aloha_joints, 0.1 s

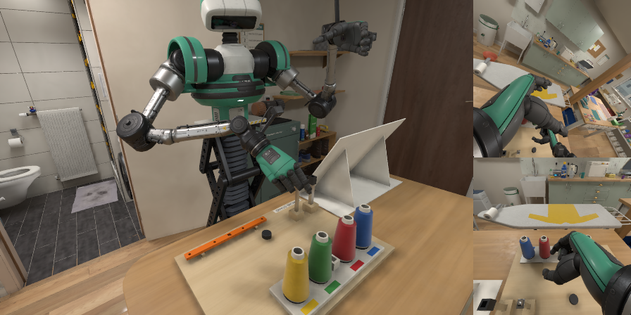R joints 21 48 -40 115 21 -52 85, 502 -124 180, 23 54 -81, 94 -33 6, 22, tips 15 20 124, 15 73 126, 6 43 75, -10 40 66, -21 39 60. L joints 41 26 -17 127 49 -73 91, 468 24 531, 16 -94 -29, -98 -18 4, 96, tips 15 12 123, 21 -106 124, 4 -106 125, -13 -107 122, -28 -104 102. Torso joints 427. Base. Camera 842 -545 464, -78 51 -36, 56 83 -5
[0.720, 0.450, -0.290, 2.209, 0.863, -1.266, 1.585, 1.00, 0.015, 0.012, 0.123, 0.021, -0.106, 0.124, 0.004, -0.106, 0.125, -0.013, -0.107, 0.122, -0.028, -0.104, 0.102, 0.372, 0.832, -0.700, 2.015, 0.373, -0.903, 1.476, 0.23, 0.015, 0.020, 0.124, 0.015, 0.073, 0.126, 0.006, 0.043, 0.075, -0.010, 0.040, 0.066, -0.021, 0.039, 0.060, 0.427, 0.000, 0.000, 0.000]

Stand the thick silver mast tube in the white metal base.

[0.719, 0.451, -0.290, 2.209, 0.864, -1.266, 1.585, 1.00, 0.015, 0.012, 0.123, 0.021, -0.106, 0.124, 0.004, -0.106, 0.125, -0.013, -0.107, 0.122, -0.028, -0.104, 0.102, 0.442, 0.790, -0.784, 2.070, 0.427, -0.995, 1.366, 0.18, 0.015, 0.022, 0.124, 0.015, 0.070, 0.126, 0.006, 0.043, 0.074, -0.011, 0.040, 0.066, -0.021, 0.039, 0.059, 0.428, 0.000, 0.000, 0.000]
